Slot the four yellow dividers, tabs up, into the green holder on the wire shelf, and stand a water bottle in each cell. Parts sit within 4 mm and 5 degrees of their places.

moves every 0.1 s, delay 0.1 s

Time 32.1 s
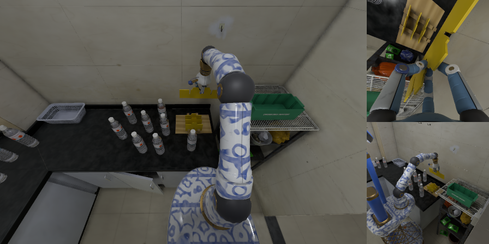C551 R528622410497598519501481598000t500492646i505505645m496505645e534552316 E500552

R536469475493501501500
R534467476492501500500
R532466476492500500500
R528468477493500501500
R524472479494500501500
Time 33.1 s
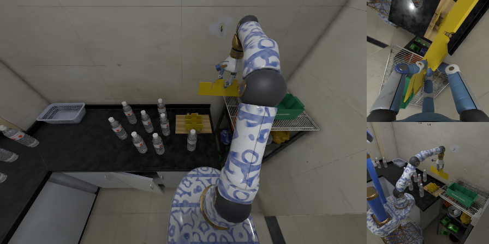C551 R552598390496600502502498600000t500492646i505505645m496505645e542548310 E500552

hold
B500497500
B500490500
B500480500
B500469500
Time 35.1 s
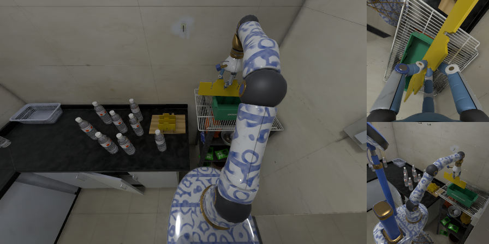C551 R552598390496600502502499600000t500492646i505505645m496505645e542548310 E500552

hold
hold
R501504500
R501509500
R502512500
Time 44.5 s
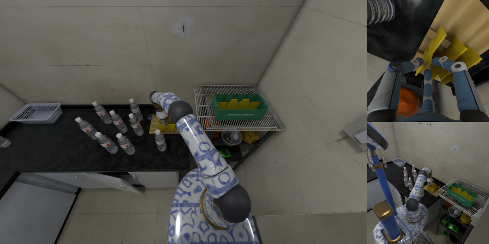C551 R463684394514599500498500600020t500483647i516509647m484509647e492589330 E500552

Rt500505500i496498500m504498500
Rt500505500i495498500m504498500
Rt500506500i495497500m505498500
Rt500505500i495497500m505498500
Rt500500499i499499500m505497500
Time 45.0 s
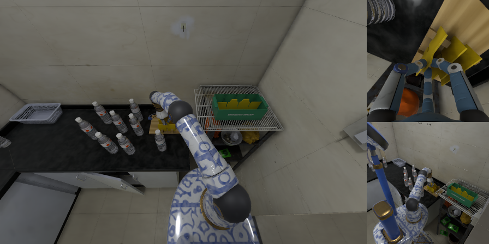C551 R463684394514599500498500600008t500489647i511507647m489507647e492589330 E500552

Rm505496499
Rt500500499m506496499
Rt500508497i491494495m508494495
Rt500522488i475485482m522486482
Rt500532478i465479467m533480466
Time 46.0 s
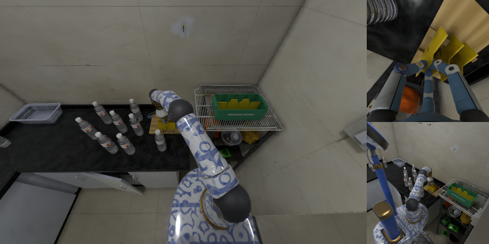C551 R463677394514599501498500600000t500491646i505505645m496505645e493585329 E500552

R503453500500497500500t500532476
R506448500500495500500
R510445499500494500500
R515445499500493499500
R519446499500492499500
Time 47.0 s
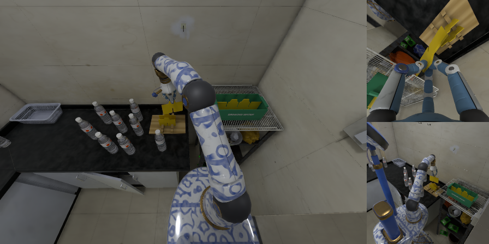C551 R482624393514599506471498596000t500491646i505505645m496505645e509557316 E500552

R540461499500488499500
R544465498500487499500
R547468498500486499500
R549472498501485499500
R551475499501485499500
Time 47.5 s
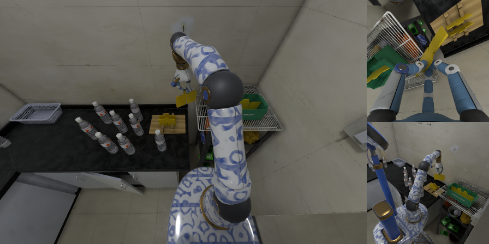C551 R505606392513599510448498585000t500491646i505505645m496505645e521547308 E500552

R552479499501484499500
R553482498500484499500
R554486498500483498500
R555488498501483498500
R556490498501483499500
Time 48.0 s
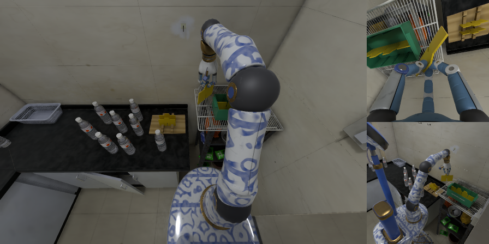C551 R531598391511598515427498568000t500491646i505505645m496505645e531542302 E500552

R556492498501483499500
R556493498501482499500
R556494498501483499500
R557495498501483498500
R557495498501483498500
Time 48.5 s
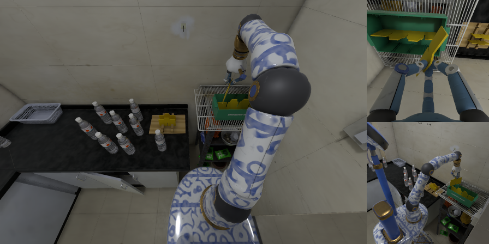C551 R560594390507598520409498542000t500491646i505505645m496505645e542540298 E500552

R556495498501483499500
R556497498501482499500
R555500499501482499500
R550503500501483499500
R539506500501487499500
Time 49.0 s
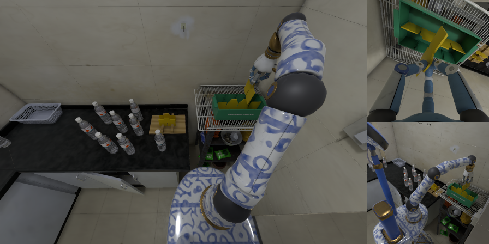C551 R592593389501597522400499508000t500491646i505505645m496505645e558547303 E500552

R525507501501491499500
R512506501501495499500
R504503500
hold
hold
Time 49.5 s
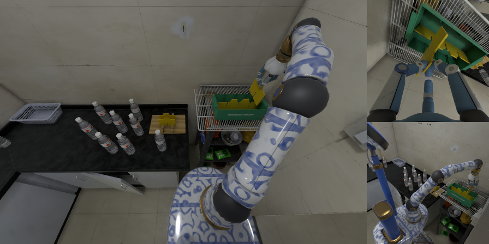C551 R599596390500597524400500499000t500491646i505505645m496505645e562549304 E500552

hold
hold
R501505500
R502510499500500501500
R501514497
R500515496
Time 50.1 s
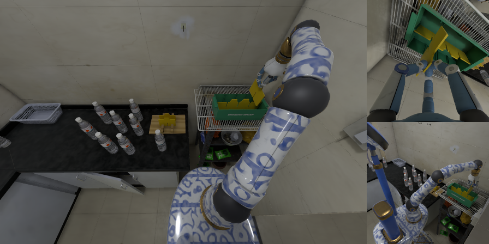C551 R600598390500597524400500499000t500491646i505505645m496505645e562549304 E500552

R499515496
R500515496
R500514500497500500500
R500514504495500500500
R500515507494500500500
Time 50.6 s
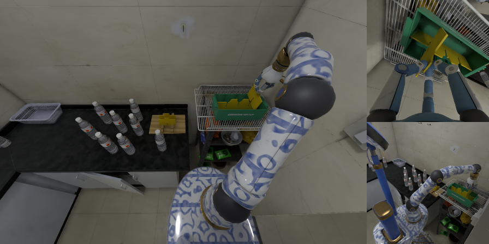C551 R600605388499598522400499499000t500491646i505505645m496505645e562548303 E500552

R500517506494500500500
R500522503496500500500
R500528502
R500525500
R500520499
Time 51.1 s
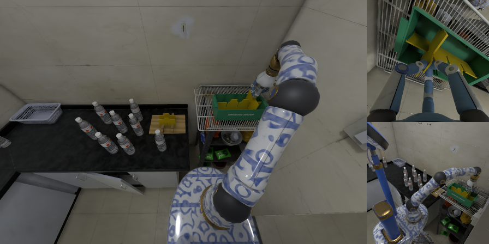C551 R600616390499599514400499499000t500491646i505505645m496505645e564553309 E500552

R500515500
R500511500
R500506500
hold
hold
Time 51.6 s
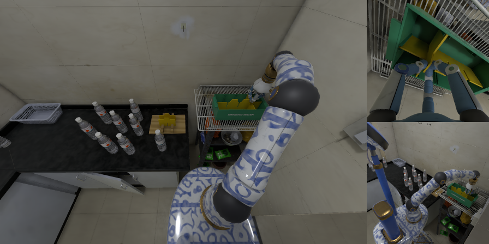C551 R600624390499599514400499499000t500491646i505505645m496505645e564554309 E500552

hold
R500501499t500518489i480487484m521487483
Rt500499500i499500500m501500500
R500498500i501500500m499500500
R500494500t500499500i501500500m499500500
R500490500t500499499i501500499m499500499
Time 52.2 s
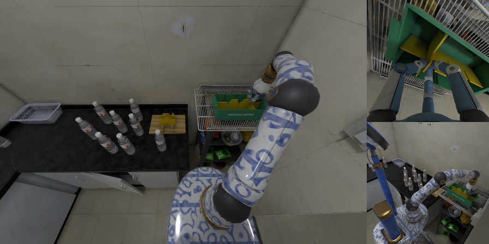C551 R600623390499599514400499499004t500488647i507506646m494506646e564554309 E500552

R500486500t500498499i502501499m498501499
R499481500500501500500t500492500i508503500m491504500
R497478500500502500500t500488500i510505501m488505500
R488479502499506501500t500492501i509504502m490504501
R477485503498511502500i506503501
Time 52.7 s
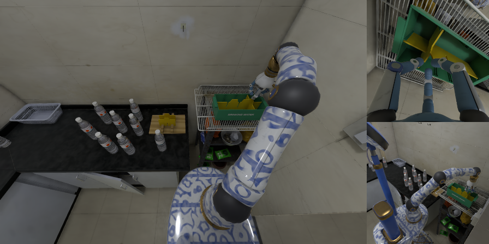C551 R597614391499599514400499504024t500478646i516510646m484510646e562553309 E500552

R464492504497514502500
R453497505497515502500m498500500
R447501506498515502500i501500500m499500500
R447504506498515502500
R447505505498515503500
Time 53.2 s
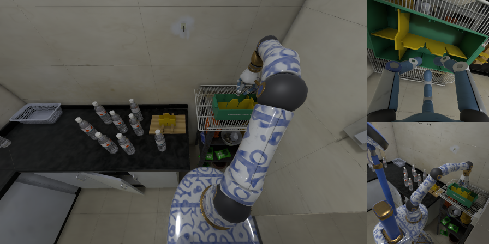C551 R574613393499599510405496530029t500477647i519511647m481511646e551549309 E500552

R447507506497515503500
R446508506497515503500
R446510506497516502500
R447511505498516502500
R448512505498516503500
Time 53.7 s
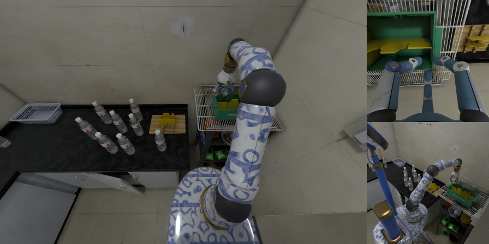C551 R548617396498600507416495554029t500477647i519511647m481511646e542548311 E500552

R448514505498517503500
R448516506497517503500
R448518506497517503500
R450520505498517503500
R451522505498517502500
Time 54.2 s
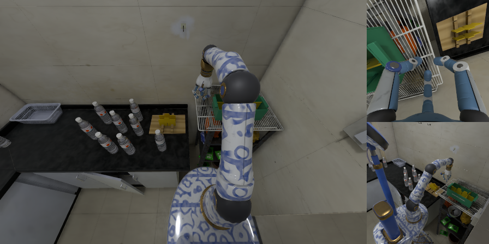C551 R518626399495600503439494579029t500477647i519511647m481511646e530553317 E500552

R453524505498517502500
R454527506498516503500
R456529505498515503500
R457531505498515502500
R458533505498515502500
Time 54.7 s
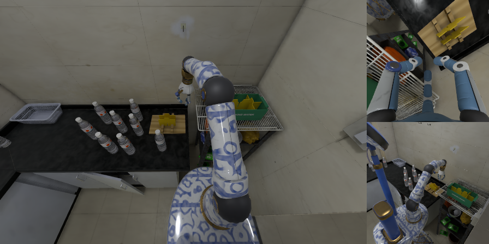C551 R496639402492600501462496592029t500477647i519511647m481511646e521560323 E500552

R459535505498514503500
R460536505499513503500
R462537505499513502500
R464538504499512502500
R467536504499511502500
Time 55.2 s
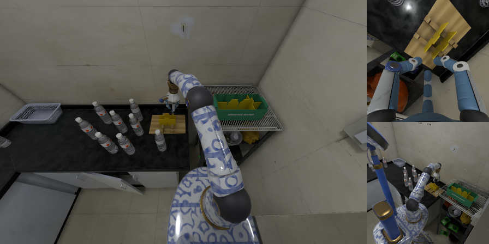C551 R474659404489599500487499599029t500477647i519511647m481511646e509574330 E500552

R471532504499509502500
R479524503500506501500
R488515502500503501500
R495506501
hold
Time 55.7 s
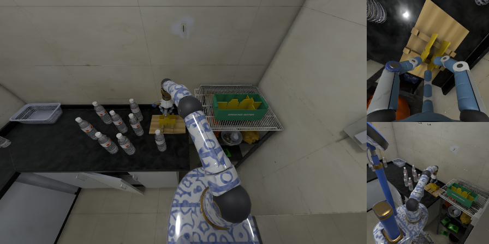C551 R463672406486599499499500600029t500477647i519511647m481511646e501588334 E500552

R500499500501500500500
hold
hold
hold
R500506500
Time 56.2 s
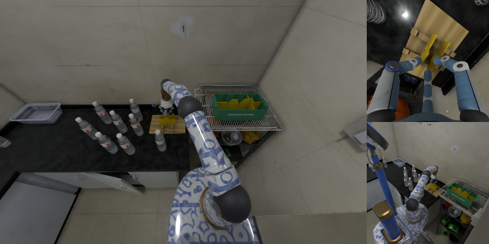C551 R462672406486599500499500600029t500477647i519511647m481511646e501587334 E500552

R500513500
R501520500
R501523500499500501500
R501521500
R500515501500500500500
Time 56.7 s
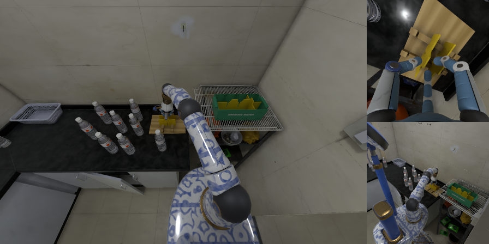C551 R463680406486599499499501600029t500477647i519511647m481511646e501591335 E500552

R500507500
hold
hold
R500500500
Rt500504500i498498500m502499500
Rt500506500i496497500m504498500
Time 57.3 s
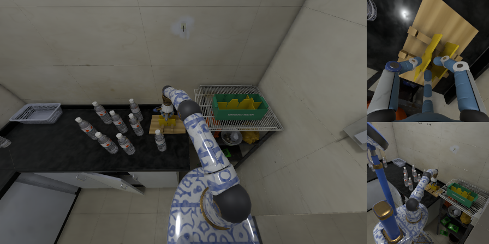C551 R463683406486599499499500600028t500478647i519511647m481511646e501594336 E500552

Rt500506500i496497500
Rt500506500i495498500m504498500
Rt500506500i495498500m504498500
Rt500506500i495498500m504498500
Rt500506500i495497500m504497500
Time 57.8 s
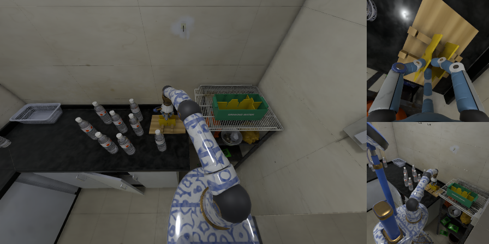C551 R463683406486599499499500600012t500488647i512508647m487508647e501594336 E500552

Rt500506500i495497500m504497500
Rt500501500i499499500m505497500
Rt500500499i500499499m503498500
Rt500516491i483489488m516490489
Rt500528482i469481474m529482475
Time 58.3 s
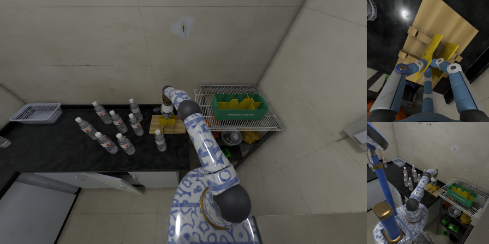C551 R463683406486599499499500600007t500489648i510507647m490506648e501594336 E500552

R500499500t500536472i463477461m536478461
R500494500t500534473i466477463m534478463
R500487500t500533474i467477464m533478464
R500477500
R501468500500501500500
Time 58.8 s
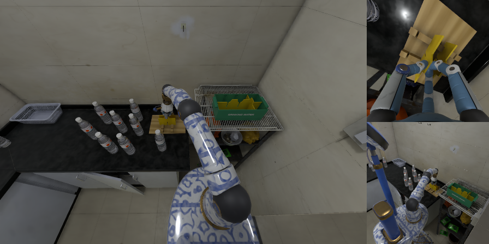C551 R463678406486599499499500600000t500493646i505506644m495506645e501591335 E500552

R503458500500504500500
R505450499500506500500
R509447498500507500500
R513446497500509501500
R517447497500510501500
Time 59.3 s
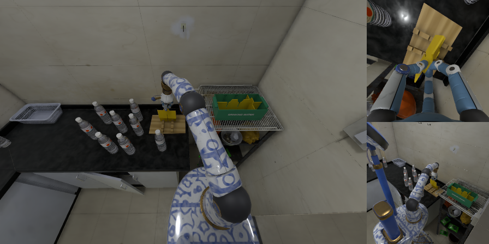C551 R466656405486599501508500600000t500493646i505506644m495506645e503580331 E500552

R520449496500510500500
R523451496500511500500
R527452495500512500500
R531454495500512500500
R534456494500513500500
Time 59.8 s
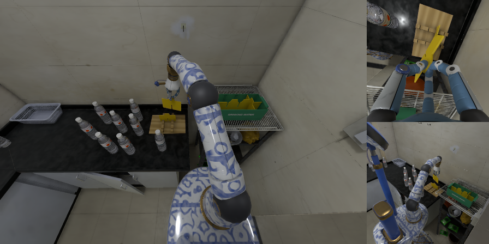C551 R479627403485599506530499595000t500493646i505506644m495506645e512561322 E500552

R537460494500514500500
R540462494500515501500
R542465493500516501500
R545468493501516500500
R547473493501516500500
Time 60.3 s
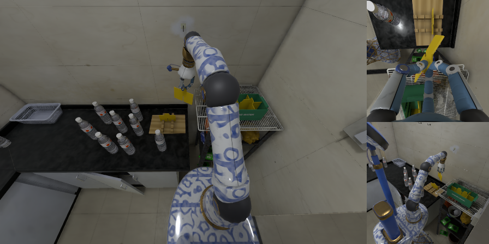C551 R498609400486598510553499585000t500493646i505506644m495506645e519552314 E500552

R549476493500517500500i468476464
R550479494500518500500
R552482493500518500500
R552485493501518501500
R553488493501518501500
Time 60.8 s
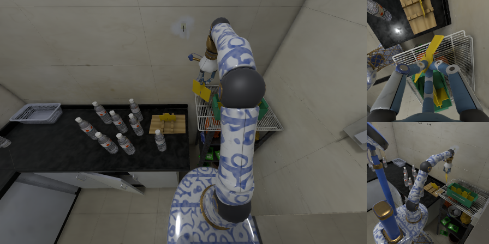C551 R528597396489598516579499561000t500493646i505506644m495506645e529544305 E500552

R554490493500518500500
R554491493500518500500
R554493493501518500500
R554495493501518500500
R554497493500518500500
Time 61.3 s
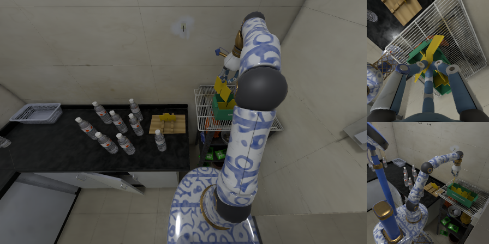C551 R556593392494598520595499532000t500493646i505506644m495506645e536542303 E500552

R553499493500518500500
R550502493501518500500
R544504494501516500500i468475464
R531505496501511500500
R519505498500507500500
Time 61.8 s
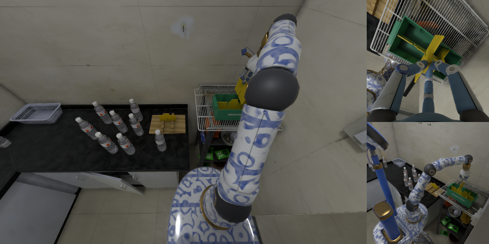C551 R580594389499597522600500504000t500493646i505506644m495506645e543544304 E500552

R509503498
hold
hold
hold
hold
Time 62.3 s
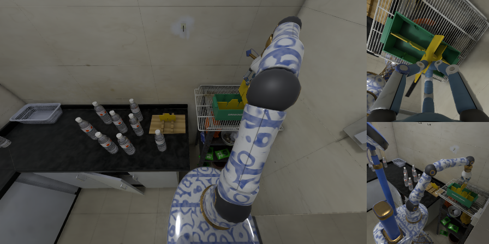C551 R583595389500598522600500501000t500493646i505506644m495506645e544544305 E500552

R499505500501501500500
R498511500502501499500
R499514498
R500514496
R500514495
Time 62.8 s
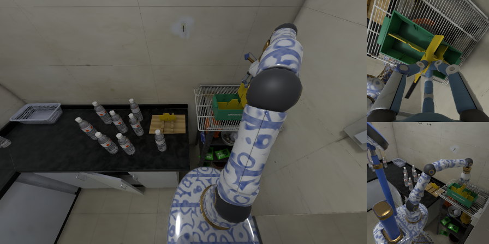C551 R582600389501597524600499500000t500493646i505506644m495506645e543543303 E500552

R500514496t499533474i469474464
R500514499498500500500
R500514503495500500500
R500515507493500500500
R499517507493500500500
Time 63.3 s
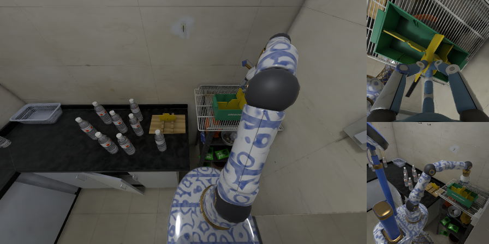C551 R582608389501598518600499500000t500493646i505506644m495506645e543545306 E500552

R500522504
R500525501
R500524500
R499519500
R499515500
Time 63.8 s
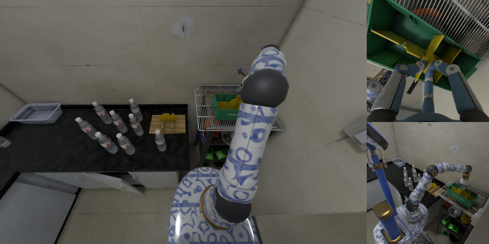C551 R582619390501599515600499500000t500493646i505506644m495506645e543548310 E500552

R500511500
hold
hold
R500500499
hold
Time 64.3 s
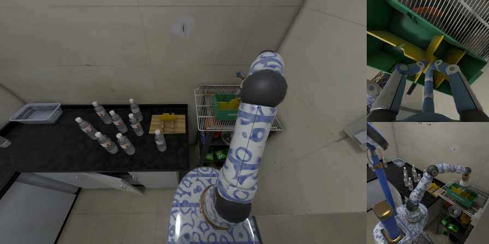C551 R582623390501599515600499500000t500493646i505506644m495506645e543548311 E500552

hold
R500500500t499526482i473481475m527482475
Rt500510495i490491493m510493493
R500498500t500499500i501500500m499500500
R500494500t500499500m499500500
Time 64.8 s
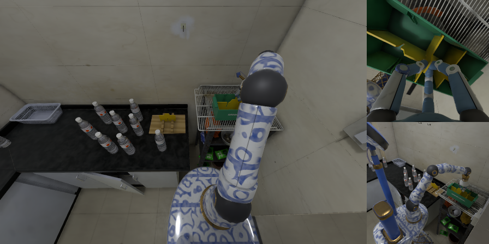C551 R582623390501599515600499500001t500492647i505506645m494506645e543548310 E500552

R500489500t500499499i501501499m499501499
R500485500t500499499i501501499m499501499
R499480500500498500500t500494499i505502500m495502500
R496477501500496500500t500487499i511504501m489504501
R485481503500491500500t500489500i510503502
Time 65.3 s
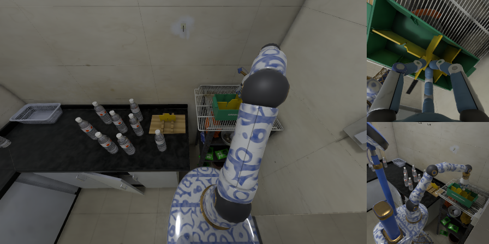C551 R582616390501599515600499502010t500486646i509508645m490508645e543547310 E500552

R472489507500486499500i508502501m493502501
R460497510501483499500t500499501i504501501
R453502511501483499500m498500501
R447506512501482499500
R445509512501482499500
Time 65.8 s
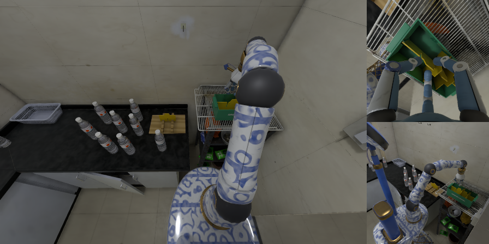C551 R560613395498599516595497532028t500478647i519511646m481511646e537546308 E500552

R446512512501482499500i501500500
R446514512501482500500
R447516512501482500500
R448518512501481499500
R449520512501481499500
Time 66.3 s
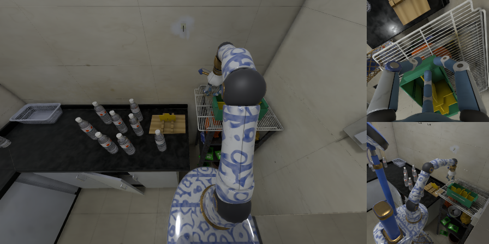C551 R532621401495599516579494561029t500478647i519511646m481511647e529548311 E500552

R449522512502481499500
R450525512502481499500
R452525511501482500500
R452527511501482500500
R453529511502481499500
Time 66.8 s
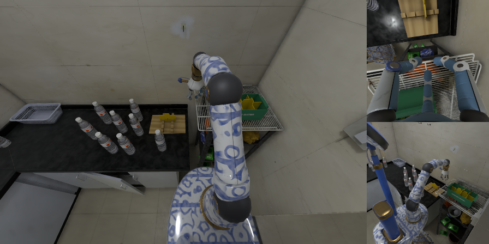C551 R508632407491598515556492582029t500478647i519511646m481511647e522554317 E500552

R453532511502481499500
R456533511501482499500
R458535510501483500500
R458537510502483500500
R460538509502483500500
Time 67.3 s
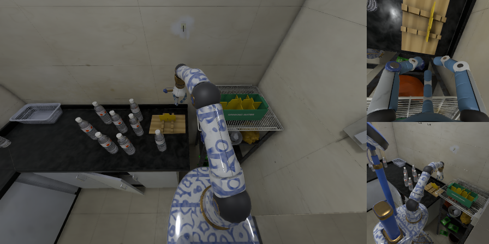C551 R484650413488598514526490596029t500478647i519511646m481511647e513567327 E500552

R460538510501484499500
R463537510501486499500
R467533508501489500500
R476524505501492501500
R485515504501496500500
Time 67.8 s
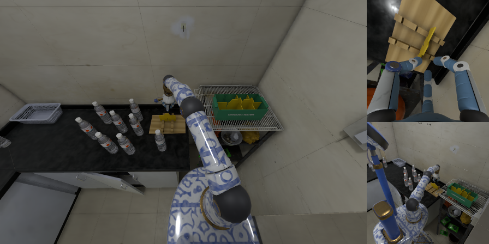C551 R465669417487598511501489599029t500478647i519511646m481511647e504590336 E500552

R493507502
hold
hold
hold
hold
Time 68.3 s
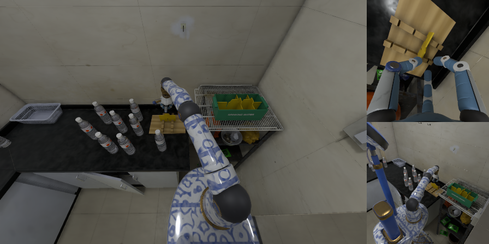C551 R462672418487598512499488599029t500478647i519511646m481511647e501596337 E500552

R501506499
R502513498500501501500
R502520497500502501500
R502523497500502501500
R501521498
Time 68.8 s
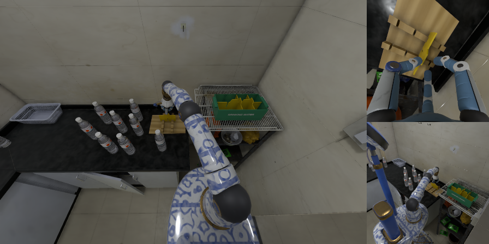C551 R463678417486598512501488599029t500478647i519511646m481511647e502596337 E500552

R500516499
R500508500
R500502500
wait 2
Rt500506500i496498500m504497500
hold
